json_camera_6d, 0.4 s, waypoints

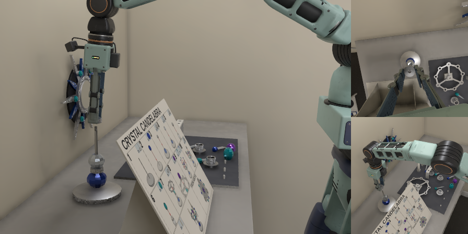R -212 -9 1041, -12 97 23, 1 -23 97, 33. Base. Camera 1268, 2 -97 -23
{"arm": {"position": [-0.212, -0.009, 1.041], "rotation": [-0.993, -0.116, -0.021, 0.007, -0.233, 0.973], "gripper": 0.033}, "base": [0.000, 0.000, 0.000]}

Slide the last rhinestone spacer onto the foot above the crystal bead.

{"arm": {"position": [-0.212, 0.019, 1.049], "rotation": [-0.993, -0.115, -0.021, 0.007, -0.232, 0.973], "gripper": 0.028}, "base": [0.000, 0.000, 0.000]}
